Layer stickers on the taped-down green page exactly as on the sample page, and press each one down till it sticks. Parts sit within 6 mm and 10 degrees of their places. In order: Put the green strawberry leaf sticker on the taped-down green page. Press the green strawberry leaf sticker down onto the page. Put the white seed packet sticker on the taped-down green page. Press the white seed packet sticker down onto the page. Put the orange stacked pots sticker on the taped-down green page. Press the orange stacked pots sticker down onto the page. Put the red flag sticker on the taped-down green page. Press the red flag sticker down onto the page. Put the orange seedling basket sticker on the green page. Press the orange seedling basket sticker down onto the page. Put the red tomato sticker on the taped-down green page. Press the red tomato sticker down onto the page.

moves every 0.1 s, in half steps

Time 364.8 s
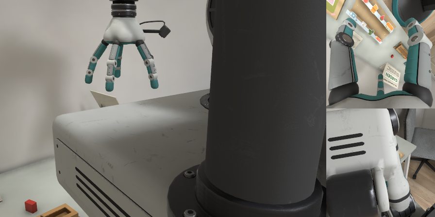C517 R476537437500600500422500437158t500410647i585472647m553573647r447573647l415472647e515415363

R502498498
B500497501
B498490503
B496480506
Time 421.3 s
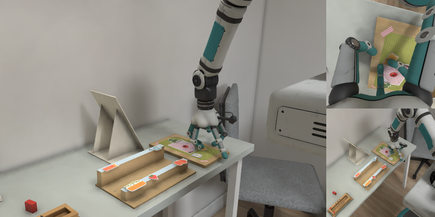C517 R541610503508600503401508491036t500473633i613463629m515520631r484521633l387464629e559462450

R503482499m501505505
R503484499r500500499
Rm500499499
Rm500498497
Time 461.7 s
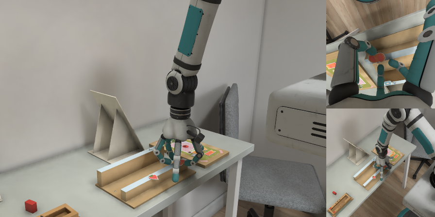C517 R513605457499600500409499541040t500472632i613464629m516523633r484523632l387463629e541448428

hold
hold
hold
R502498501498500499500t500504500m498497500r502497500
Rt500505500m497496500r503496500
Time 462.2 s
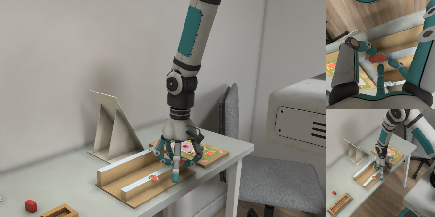C517 R513605457500600500409500541037t500474632i613464629m516522633r484521633l387463629e541449429

Rt500505500m497496500r503496500
Rt500504500m497496500r503496500
Rt500499500m497496500r503496500
R502500501t500498500m497496500r503496500
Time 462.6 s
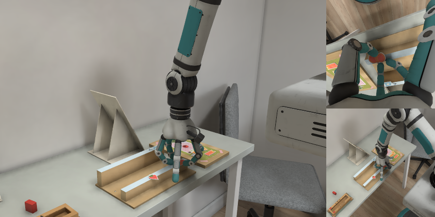C517 R513605457500600500409500541027t500477633i613464629m512517633r488517633l387463629e541449429

Rm497496500r503496500
Rm497496500r503496500
Rm497496500r503495500
Rt500501500m500499499r500499499
Rt500503499i499500502m499498498r501498498l501500501
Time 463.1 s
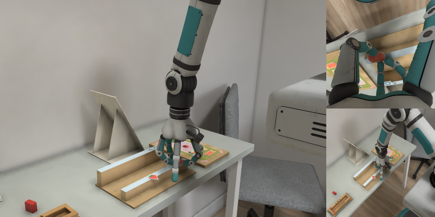C517 R512605457500600500409500541024t500475633i613464629m510514633r490515633l387463629e541449429

Rt500504498i497501503r501498497l504501504
Ri494502505l506502505
Ri494502505l506502505
Ri494502505l505502504
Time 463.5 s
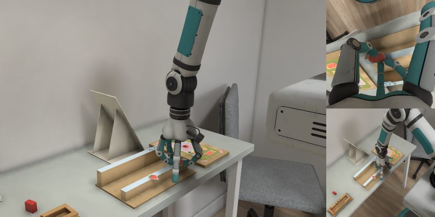C517 R513605457500600500409500541024t500476632i607465634m510514633r490515632l393465635e541449429

Ri494502504l506502504
Ri494502504l506502504
Ri494502504l505502504
Rl504501503
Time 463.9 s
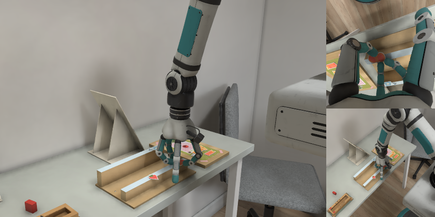C517 R513605457500600500409500541024t500476632i600468639m510514633r490515632l399467639e541449429

hold
hold
R504498499
R504494499
R503488499
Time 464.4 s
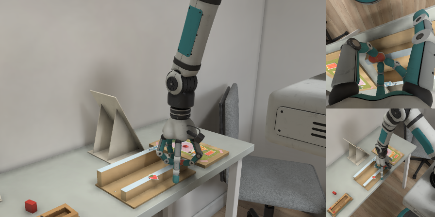C517 R513605457500600500409500541023t500476632i598468640m510514632r490515632l402468640e541448429

R502484501
R502478501
R502474501
R503482499
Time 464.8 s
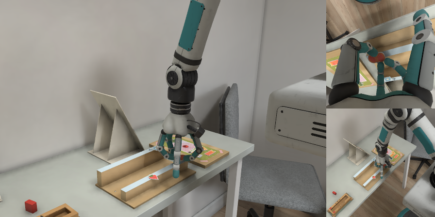C517 R513601457500600500409500541023t500476632i598468640m510514632r490515632l402468640e543445427

R503492499
hold
hold
R499496521t500502499
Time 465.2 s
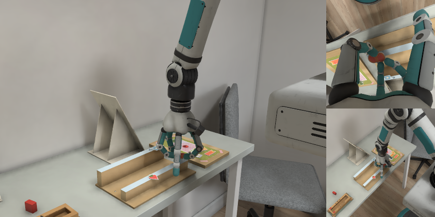C517 R513600457500600500409500541023t500476632i598468640m510514632r490515632l402468640e543444427

R496492545i501500500r501498499l499500499
R492494569502496501500t500501499i503499499m499499499l497499498
R488496587502490501500i504499498l496499497
R488498595502490501500i504499497l495499496
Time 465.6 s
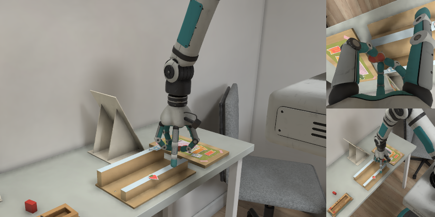C517 R511599471500600500407500538023t500476632i602467639m510514632r490515632l399467639e545448432

R488498595503490499500t500501500i504498496m500499500l495499497
R486500594503490499500r500499500l495498497
R486502594502490501500i504499497l497499498
R487510590502490501500i503499498l497499497
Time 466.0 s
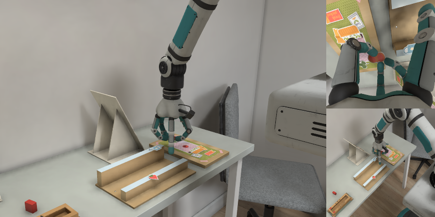C517 R507599492500600501405500530023t500476633i606466635m510514633r490514633l393465635e546458440

R490520581502492501500l497499497
R494530555i501500499m500500499
R497534528i501500499
R499530508
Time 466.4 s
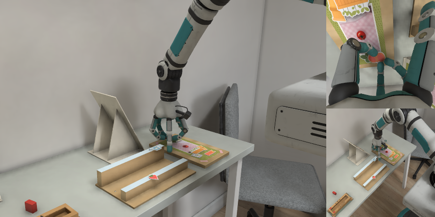C517 R505606505500600501404500527023t500476633i608465633m510514632r490514633l394466635e546469446

R500520500
R501510498l495498496
hold
hold
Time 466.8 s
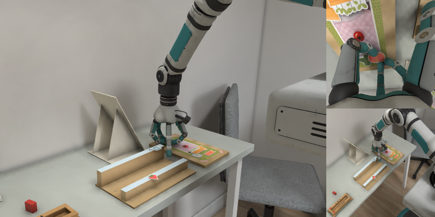C517 R505609505500600501404499527023t500476633i608465633m510514632r490515633l391464633e545472447

R503498499
R503498499502498501500
R501502496501492498500
R502506494501488498500
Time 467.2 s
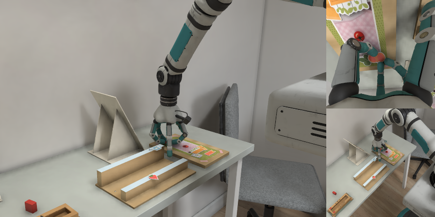C517 R505609505500600502403500524023t500476633i608465633m510514632r490515633l389464631e545472446

R501510496
R501512498
R501508498
hold
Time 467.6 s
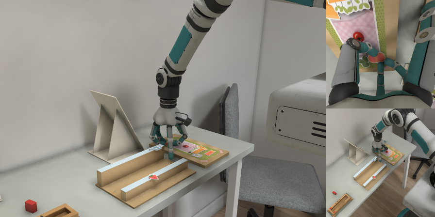C517 R505611505501600503402500521023t500476632i608465633m510514632r490514632l389464631e545473447

R503506499
hold
Ri501500499
Rt500500501i502499499m501502500r499501500
Rt500499501i503499497m503505501r497504501l499500499
Rt500498501i503499497m505507501r495506501l498500498
Rr495506501
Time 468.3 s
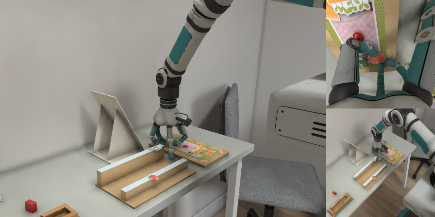C517 R505611505501600502402500521028t500476632i611464631m512517632r488517632l389464631e545473447

Rt500498501m504505501r496505501
Rt500498501r497504501
R503500499t500498502r497504501
R503498499t500498502m502503502
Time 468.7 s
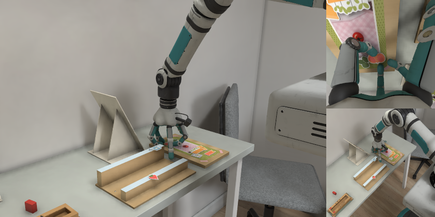C517 R505611505501600502402500521036t500475632i612464629m515521632r485521632l387464629e545473447

R503494499497500501500t500498502
R503492499496500501500m501501501r500499500
Rt500499500m500499500r501498500
Rt500501499m499499499
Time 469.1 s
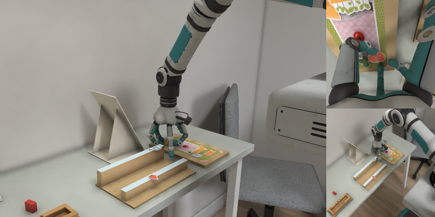C517 R505610505500600500402500521039t500473633i612464629m516522633r484522633l387464629e545473447

Rr501499500
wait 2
R501494498
R503488497
R518488491496500494500
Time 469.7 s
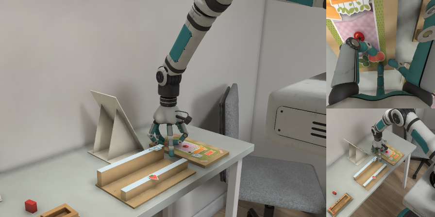C517 R505609505500600500402500521037t500474633i612464629m516522632r484521633l387464629e545472446

R532490485494500487500
R530496487494500487500
R520502490494500492500
R513510494
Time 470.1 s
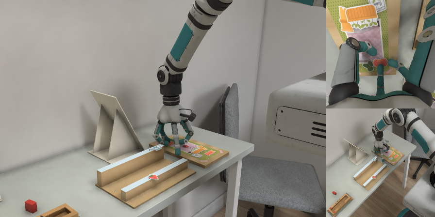C517 R511608502508600496403509521037t500474633i612464629m516522632r484521633l387464629e546472447

R505512497
R503514499
R503516497
R504514495r499501503
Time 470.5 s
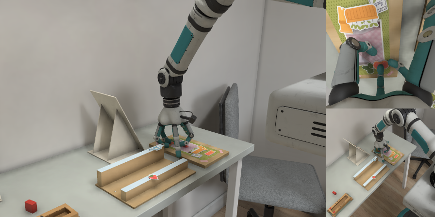C517 R511610502508600496403509521035t500474633i612464629m516522632r486520629l387464629e545473447

R504514495
Rr498503505
R506510494r497504506
R506502494m500500501r497505507
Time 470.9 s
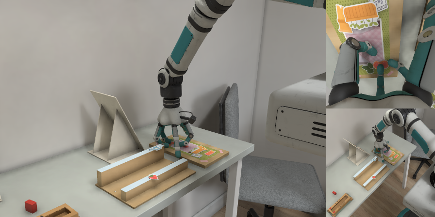C517 R511610502508600496403508521035t500474633i612464629m516522632r486519629l387464629e545473447

R506494494r496505508
R504488493r496505507
R503484497r497505505
R503486499
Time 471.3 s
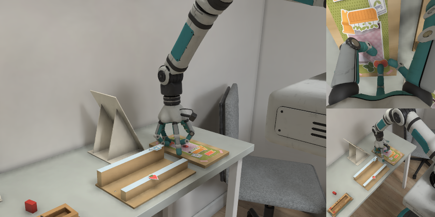C517 R512608502508600496403509521039t500474633i612464629m516522633r483524637l387464629e546471447

Rr501499498
Rr502497496
hold
R500494500t500498500m501501500r500500498
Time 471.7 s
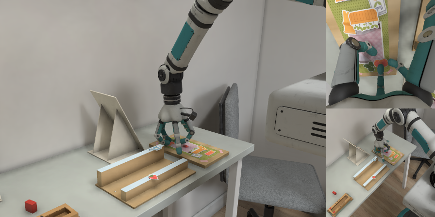C517 R512607502509600495403509521037t500474633i612464629m516522633r484522633l387464629e546470446

R501474498t500495500m503504499r497503499
R503448497t500492503m505506503r495506503
R515424494502502501500t500490507m506508507r494508507
R528410490501504503500t500491510m506509511r494509511
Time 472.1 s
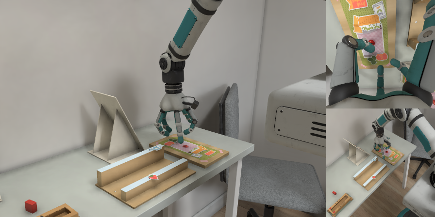C517 R514595501508600496403509522056t500464638i612464629m521529638r479529638l387464629e548462444

R542406487503508505500t500491510m506509510
R552412481503512505500t500493507m505507507r495507507
R563420476504514506500
R567426476504514506500
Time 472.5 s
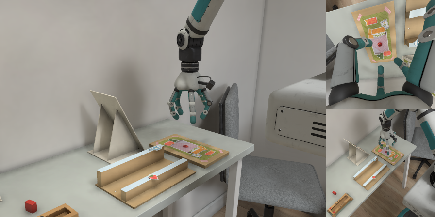C517 R525576497503600499405503531075t500456647i612464629m527537647r473537646l387464629e558443436

R560436478503512505500
R548450482503510505500t500498500
R529472489
Rt500499500
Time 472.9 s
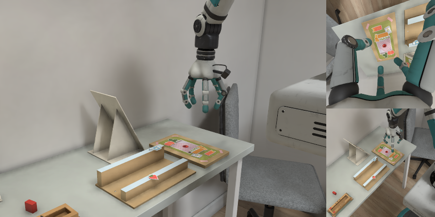C517 R534568493500600501407500536076t500454647i612464629m527538647r473537647l387464629e566432429

hold
hold
hold
hold
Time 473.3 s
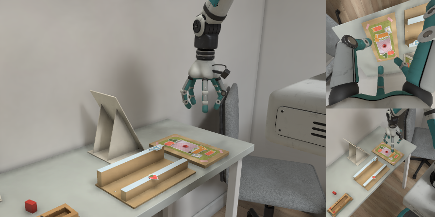C517 R534568494500600501407500536076t500454647i612464629m527538647r473537647l387464629e566432430

hold
hold
hold
hold
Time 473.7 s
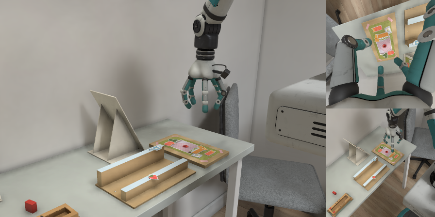C517 R534568494500600501407500536076t500454647i612464629m527538647r473537647l387464629e566432430

hold
hold
hold
hold
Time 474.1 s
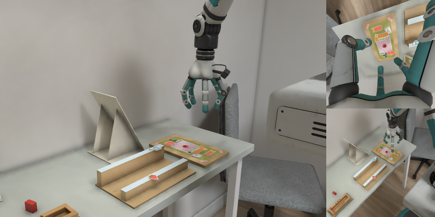C517 R534568494500600501407500536076t500454647i612464629m527538647r473537647l387464629e566432430

done
